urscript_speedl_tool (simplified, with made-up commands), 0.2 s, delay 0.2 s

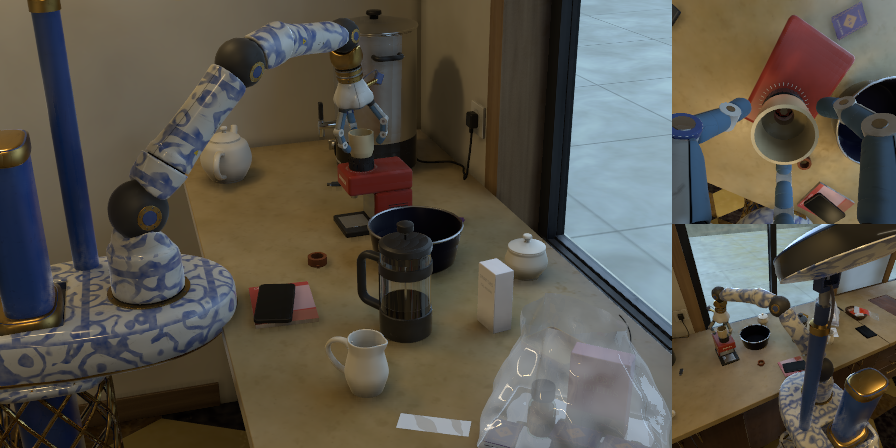R 33 656 1992, 13 98 12, 27 8 -96, 72, tips 0 -44 146, 38 21 146, -38 22 146. Base. Camera 877, -1 40 92, 100 4 0

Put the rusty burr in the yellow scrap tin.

speedl(in_tool([-0.041, 0.049, -0.093, 0.12, 0.24, -0.06]), a=5)
rq_move(98)
set_thumb([0.000, 0.000, 0.000])
set_index([0.000, 0.000, 0.000])
set_middle([0.000, 0.000, 0.000])
set_base([0.000, 0.000, 0.00])
